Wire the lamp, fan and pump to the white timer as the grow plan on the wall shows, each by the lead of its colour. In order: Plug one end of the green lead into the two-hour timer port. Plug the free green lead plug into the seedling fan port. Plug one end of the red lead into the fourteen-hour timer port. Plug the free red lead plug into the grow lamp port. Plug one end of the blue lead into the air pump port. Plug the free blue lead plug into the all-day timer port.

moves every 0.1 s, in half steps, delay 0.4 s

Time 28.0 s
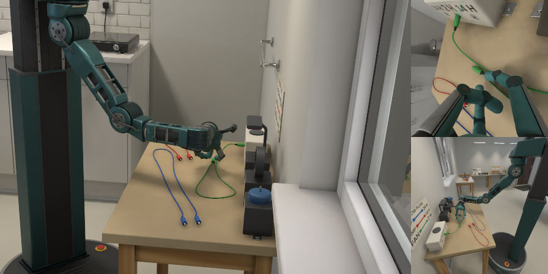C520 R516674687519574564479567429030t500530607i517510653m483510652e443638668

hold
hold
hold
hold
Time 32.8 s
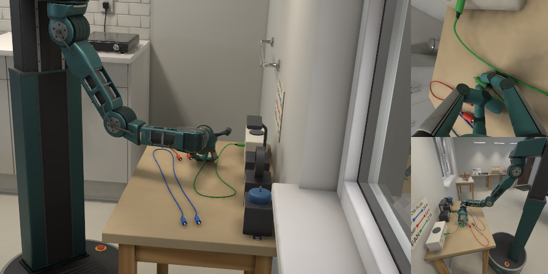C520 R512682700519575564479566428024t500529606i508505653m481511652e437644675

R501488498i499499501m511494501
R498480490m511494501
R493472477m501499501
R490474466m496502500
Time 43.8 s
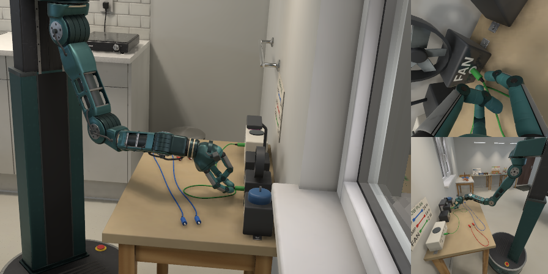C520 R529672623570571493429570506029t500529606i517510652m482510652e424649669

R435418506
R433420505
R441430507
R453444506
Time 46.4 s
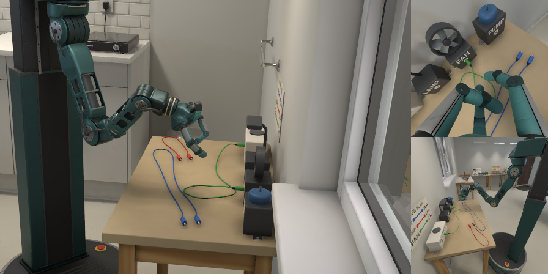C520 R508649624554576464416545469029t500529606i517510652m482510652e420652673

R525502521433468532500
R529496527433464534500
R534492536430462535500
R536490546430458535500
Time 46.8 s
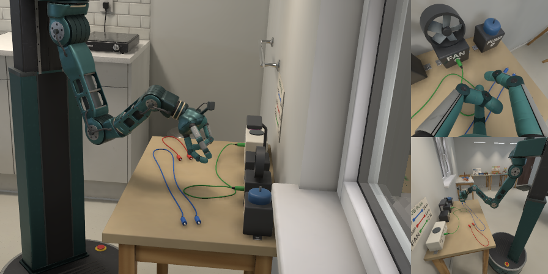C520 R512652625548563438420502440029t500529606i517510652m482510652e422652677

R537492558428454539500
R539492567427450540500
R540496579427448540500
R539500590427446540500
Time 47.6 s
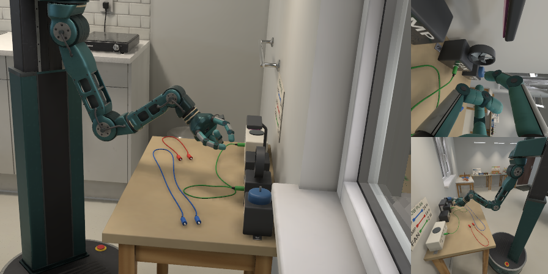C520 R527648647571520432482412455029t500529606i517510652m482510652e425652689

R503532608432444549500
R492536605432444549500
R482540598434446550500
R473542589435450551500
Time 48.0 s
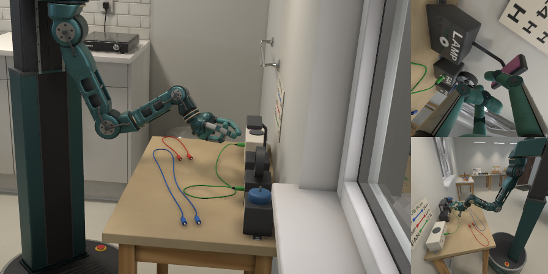C520 R533652673590518461526405516029t500529606i517510652m482510652e425652695

R465542581438452550500
R456540572441456549500
R450538562441460549500
R446532552443462548500
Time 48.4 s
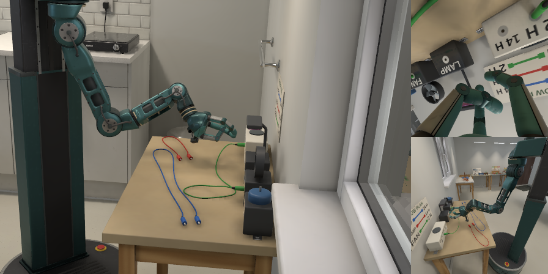C520 R530660692592535482538434565029t500529606i517510652m482510652e424653701

R444526542447466546500
R442520532450470545500
R440516527451474543500
R441510521454478540500
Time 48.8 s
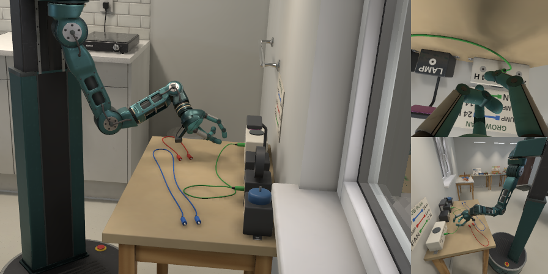C520 R518670708576563487524490596029t500529606i517510652m482510652e421653706

R443504517458480537500
R446498512459484534500
R449496509463486531500
R452494508466490528500
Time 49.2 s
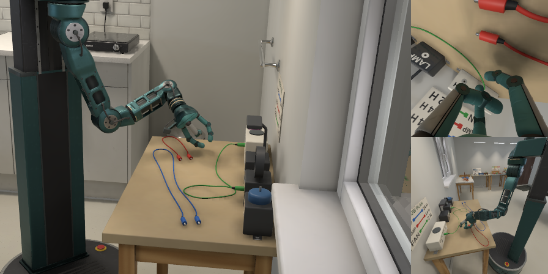C520 R506673713560577477504526596029t500529606i517510652m482510652e419653710

R455492505470492526500
R461490503474492523500
R467490504478494518500
R471490504481496515500
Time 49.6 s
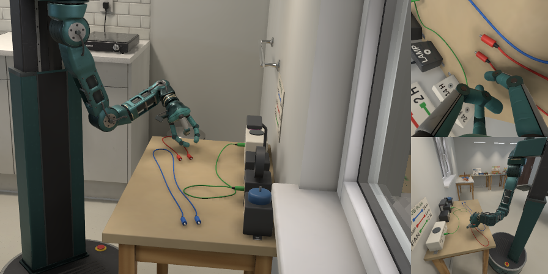C520 R494673715545580459484552584029t500529606i517510652m482510652e416653713

R477490502485498513500
R481494502489498510500
R488496501492498507500
R494498499
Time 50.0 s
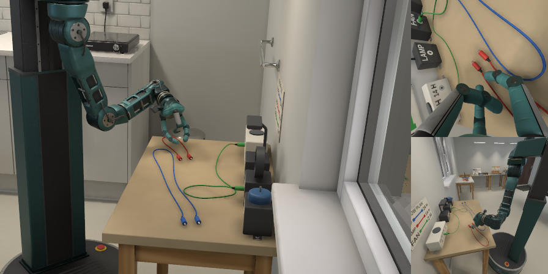C520 R486671716535577446471563572029t500529606i517510652m482510652e415653715

R498498499497500501500
hold
hold
hold
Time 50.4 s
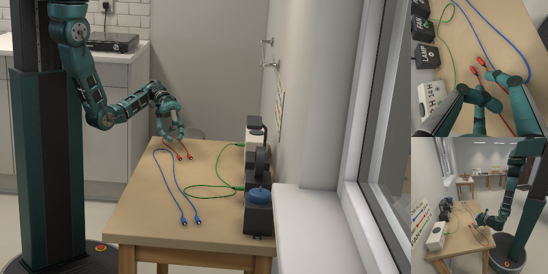C520 R482669716531575441466567566029t500529606i517510652m482510652e414653715

hold
hold
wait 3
R506504496
R512510493
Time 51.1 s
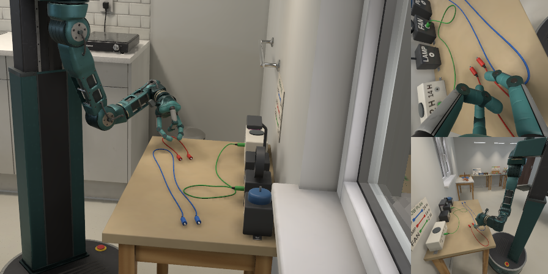C520 R482669716531574440466567566029t500529606i517510652m482510652e414653715

R525518485
R536524480
R542528478
R542530478
R531530482
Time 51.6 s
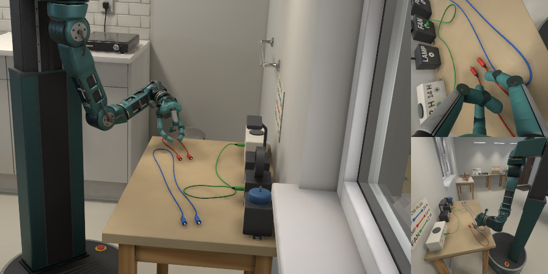C520 R484670715531574440466567566029t500529606i517510652m482510652e415653715

R519528487
R510526494
R504522497
R501518498
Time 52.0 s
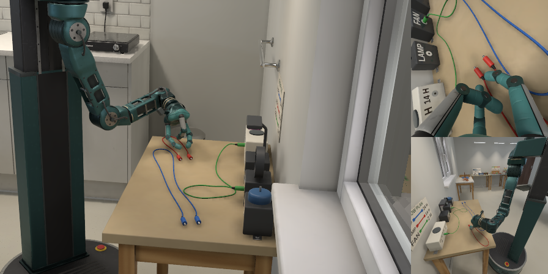C520 R493677710530574440466567566029t500529606i517510652m482510652e419652714

R501516498500502500500
R499514497502502501500
Ri503502502m498501502
Ri505503503m496502503
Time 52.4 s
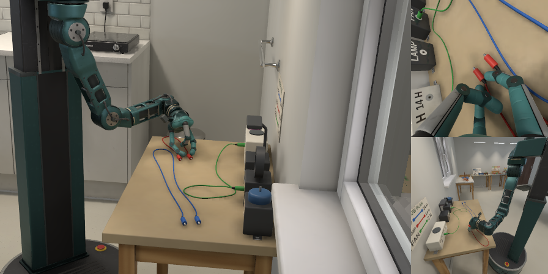C520 R495682709531574440466567566028t500529606i516509652m483510652e419652714

Ri507504505m494504504
Ri509505505m492505505
Ri493496501m508496501
Ri479488486m521488486
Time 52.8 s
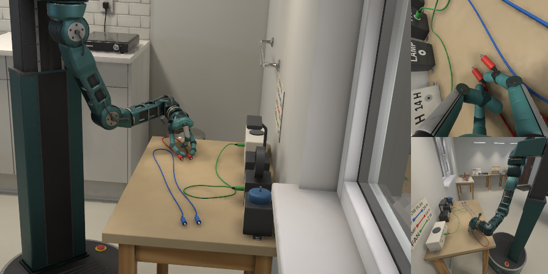C520 R495682709531574440467567567026t500529606i515509651m485509651e420652714

hold
Ri486493490m513493490
Ri488494492m512495492
Ri488494493m512494493
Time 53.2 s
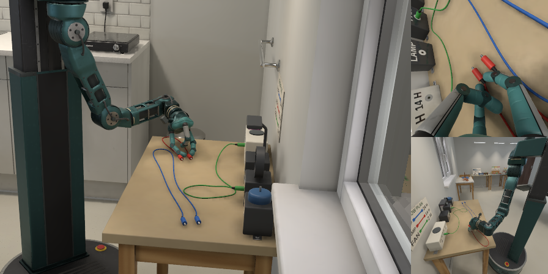C520 R495682709531574441467567567022t500529606i512507652m488507653e419652714

Ri488494493m512494493
hold
hold
hold
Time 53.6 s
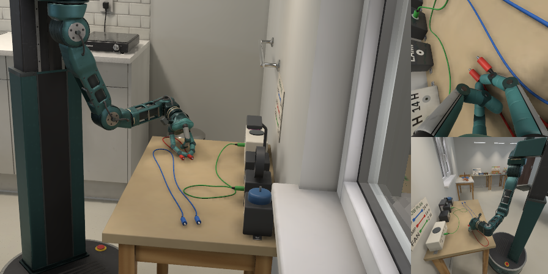C520 R495683709530575441467567567016t500529606i508505649m491505649e419652714

R501494498500498500500
R501482498500494500500
R504464497500490500500
R505450498500484500500
R517450497500476500500
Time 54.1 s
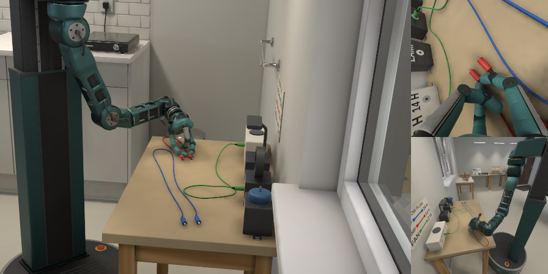C520 R495683709530575441466567567016t500529606i509505649m491505649e419652714

R529458496498470499500
R538472496498466499500
R543482494500464500500
R546492493500462500500
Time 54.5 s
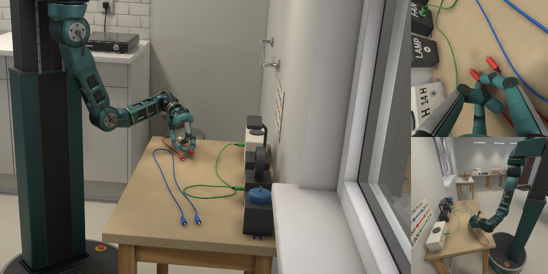C520 R497674708537575445458566562016t500529606i509505649m491505649e417653711

R547496494501462498500
R546498496501464498500
R546498496500464500500
R547500494500464500500
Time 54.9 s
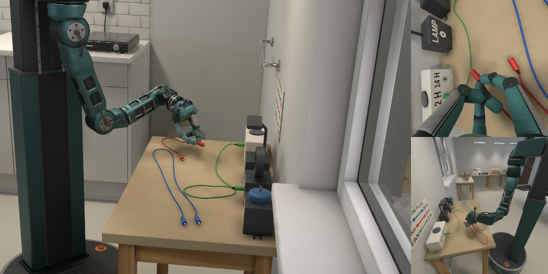C520 R505670708548575455445566551016t500529606i509505649m491505649e414655707

R550504493501464498500
R550508493501464498500
R547512494501464498500
R543516494501470498500
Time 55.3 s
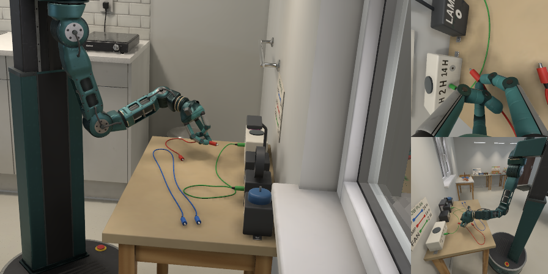C520 R515669707558575469433566535016t500529606i509505649m491505649e413656703

R536520495500476500500
R526518497500484500500
R517514497501490498500
hold
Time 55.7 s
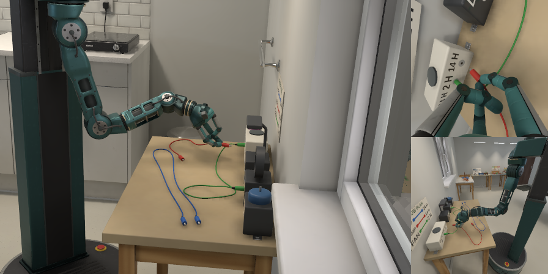C520 R526671706565575486427566517016t500529606i509505649m491505649e415656699

hold
hold
R500500500
hold
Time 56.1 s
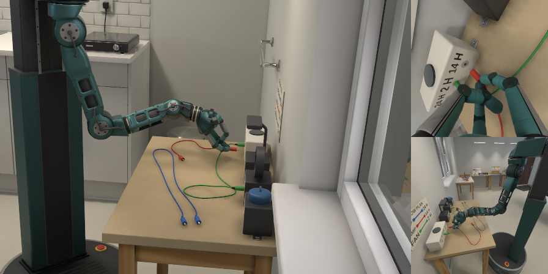C520 R531675706566575493426567509016t500529606i509505649m491505649e416655698

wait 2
R507500499498498499500
R513500500
R516502499500498500500
R517502497501498498500
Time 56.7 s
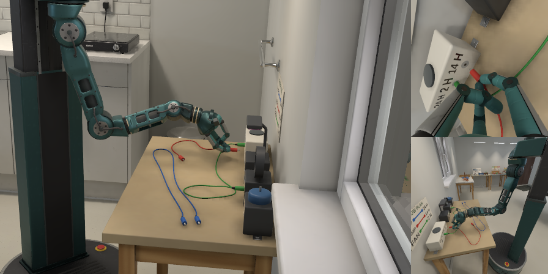C520 R531675706566575493426567509016t500529606i509505649m491505649e416655698

R515500496
R514498498
R512498499
R509498500
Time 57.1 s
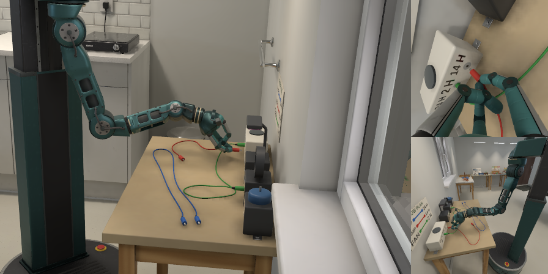C520 R534675706567574493426567507016t500529606i509505649m491505649e419655698

R509498500
hold
hold
hold
